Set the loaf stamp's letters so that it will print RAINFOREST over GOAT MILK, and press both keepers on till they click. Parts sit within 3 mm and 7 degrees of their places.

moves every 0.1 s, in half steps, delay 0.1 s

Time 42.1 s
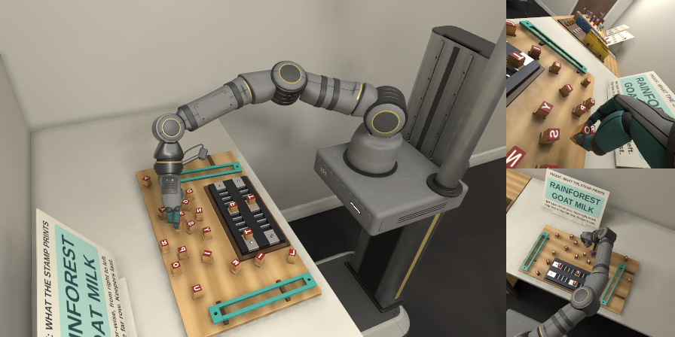C539 R464660408500600501502501400005t513526604i514552605m505537553e527601474

R577476576504570490500e575386609
R592492592503582487500
R601500597502588486500
R603504598502590486500
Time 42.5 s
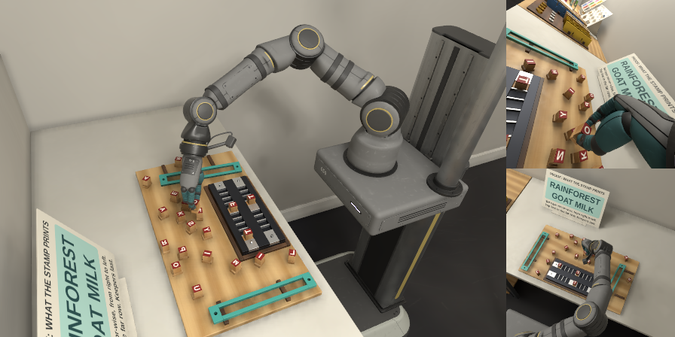C539 R477657420506600501462503408005t513526604i514552605m505538553e540582490

R603504598500590484500
R601504600499590486500
R598506597498588485500
R585512582498574487500
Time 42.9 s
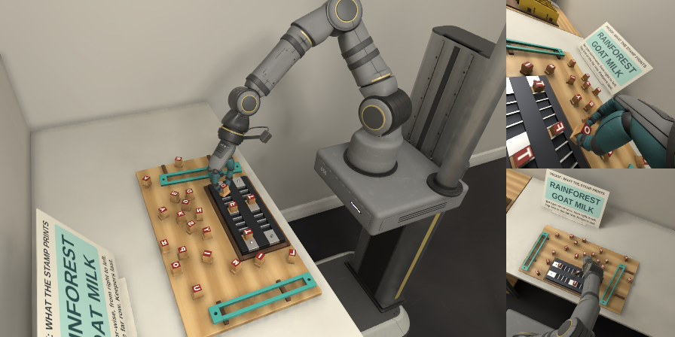C539 R493657436512599496423507437005t513526604i514552605m505538553e561564490

R566516564498558490500
R541514538498534493500
hold
R506504508500506497500
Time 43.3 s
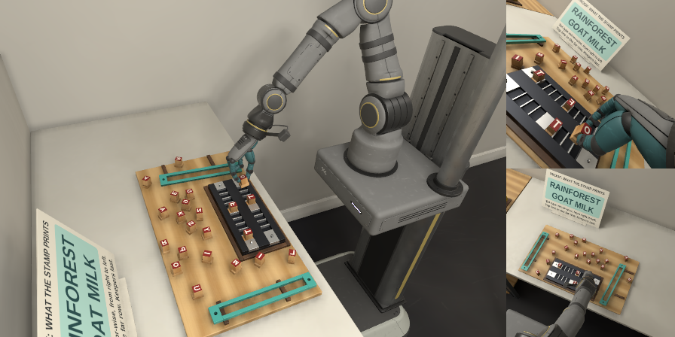C539 R502659444514599491410509458005t513526604i514552605m505538553e570558486

R502502501501502498500
R499500502
hold
hold
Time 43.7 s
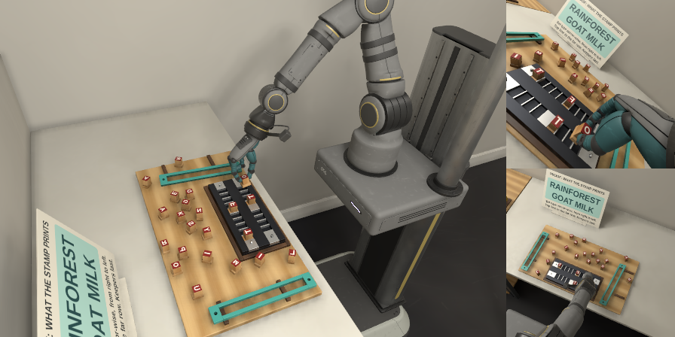C539 R502659444515598491409510459005t513526604i514552605m505538553e570558485

hold
hold
R497498497
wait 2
Rt502512496
hold
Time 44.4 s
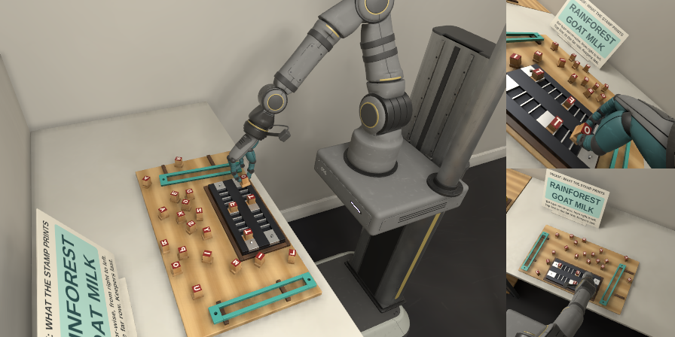C539 R502659444515599491409510459005t513526604i514552605m505538553e570558485

hold
R502514501502506504500
R504528501503512508500
R504534501503512508500
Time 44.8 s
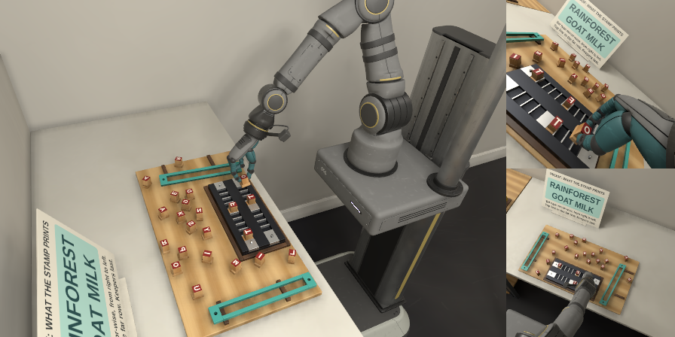C539 R502660444514599492409509461005t514527604i514552605m505538553e570558483

R504532501
R502524501
R500518500
R496512502
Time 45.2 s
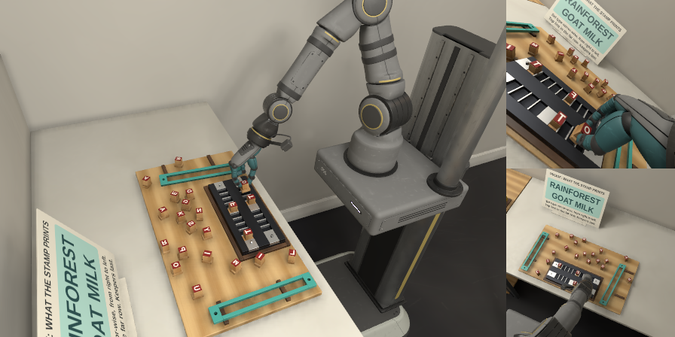C539 R502665444510599492407507465005t514527604i514552605m505538553e567558481

R493508502
R497508500505500507500
R501510498508500512500
R508512494513500522500
